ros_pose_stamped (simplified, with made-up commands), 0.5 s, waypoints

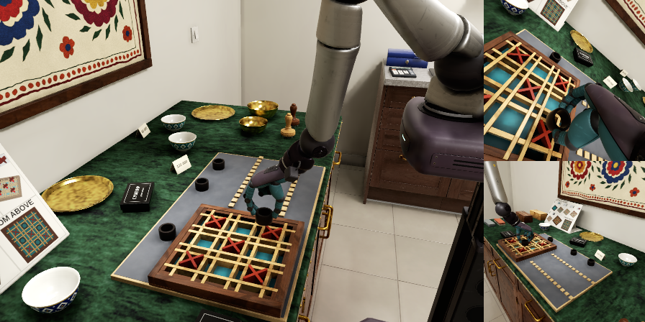R 447 117 107, 0 0 -100, 100 -7 0, 38, tips 15 20 124, 24 72 125, 7 73 125, -10 42 56, -22 42 51. Base. Camera 256 861 643, 28 -84 -46, -95 -32 -1
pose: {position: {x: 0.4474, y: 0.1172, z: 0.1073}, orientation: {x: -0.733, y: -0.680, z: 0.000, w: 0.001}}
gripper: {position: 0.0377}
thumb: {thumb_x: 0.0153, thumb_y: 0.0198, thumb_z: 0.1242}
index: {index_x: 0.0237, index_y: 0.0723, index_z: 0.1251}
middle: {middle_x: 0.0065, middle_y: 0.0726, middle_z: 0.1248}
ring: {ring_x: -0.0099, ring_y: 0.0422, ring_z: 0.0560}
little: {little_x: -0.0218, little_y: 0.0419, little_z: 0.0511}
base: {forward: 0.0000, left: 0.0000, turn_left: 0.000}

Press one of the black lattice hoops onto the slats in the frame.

pose: {position: {x: 0.4254, y: 0.1957, z: 0.0836}, orientation: {x: -0.733, y: -0.680, z: 0.000, w: 0.002}}
gripper: {position: 0.0231}
thumb: {thumb_x: 0.0171, thumb_y: 0.0387, thumb_z: 0.1202}
index: {index_x: 0.0225, index_y: 0.0639, index_z: 0.1233}
middle: {middle_x: 0.0064, middle_y: 0.0638, middle_z: 0.1220}
ring: {ring_x: -0.0105, ring_y: 0.0418, ring_z: 0.0565}
little: {little_x: -0.0214, little_y: 0.0419, little_z: 0.0510}
base: {forward: 0.0000, left: 0.0002, turn_left: 0.000}
